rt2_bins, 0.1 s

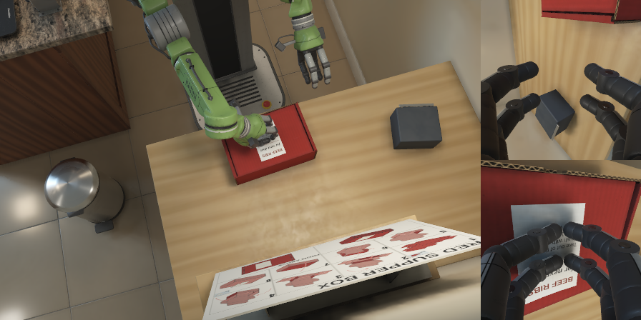R 536 -1 96, -5 46 -89, -9 88 47, 0, tips 18 -6 145, 18 11 147, -18 10 147, -18 -6 145. L 458 180 173, 77 1 -64, -64 0 -77, 44, tips 18 30 146, 18 -30 146, -18 -30 147, -18 29 146. Base. Camera 948 -125 1253, -30 2 -95, 31 95 -8

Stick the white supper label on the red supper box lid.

0 128 128 128 128 128 128 238 128 127 128 128 128 128 128 128 128 128 127 129 128 127 127 128 128 128 166 128 128 128 128 128 128 128 128 128 128 128 128 128 128 128
